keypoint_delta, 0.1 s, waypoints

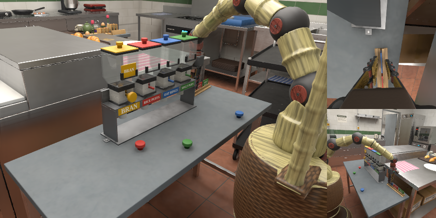R 184 504 1378, 0 100 -1, -81 0 59, 24. Base. Camera 566, 1 43 90, 100 -3 0

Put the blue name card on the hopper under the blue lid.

R500499500481500514519500486 B501501500
